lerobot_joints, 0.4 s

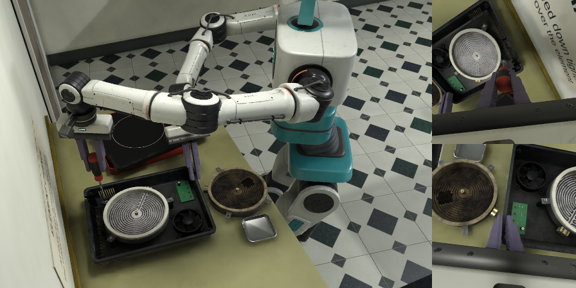R joints 84 -9 -103 72 -72 53 -43, 358 228 56, -21 45 -87, 90 43 0, 9. L joints 104 35 -108 49 -75 91 107, 606 360 199, 1 0 -100, 100 8 1, 27. Torso joints 363. Base. Camera 183 1137 1035, 9 -73 -68, -99 -12 0
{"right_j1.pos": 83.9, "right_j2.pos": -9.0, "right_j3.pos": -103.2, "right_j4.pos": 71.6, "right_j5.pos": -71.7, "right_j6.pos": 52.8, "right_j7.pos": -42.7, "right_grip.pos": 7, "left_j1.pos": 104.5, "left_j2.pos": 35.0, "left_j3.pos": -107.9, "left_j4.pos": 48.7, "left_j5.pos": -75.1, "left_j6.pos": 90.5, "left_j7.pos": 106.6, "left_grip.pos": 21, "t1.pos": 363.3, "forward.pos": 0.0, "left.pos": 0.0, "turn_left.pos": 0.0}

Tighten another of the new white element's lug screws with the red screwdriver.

{"right_j1.pos": 83.7, "right_j2.pos": -9.2, "right_j3.pos": -102.9, "right_j4.pos": 71.1, "right_j5.pos": -71.3, "right_j6.pos": 53.3, "right_j7.pos": -43.8, "right_grip.pos": 5, "left_j1.pos": 103.0, "left_j2.pos": 35.4, "left_j3.pos": -105.1, "left_j4.pos": 48.8, "left_j5.pos": -77.2, "left_j6.pos": 91.3, "left_j7.pos": 62.9, "left_grip.pos": 0, "t1.pos": 362.9, "forward.pos": 0.0, "left.pos": 0.0, "turn_left.pos": 0.0}
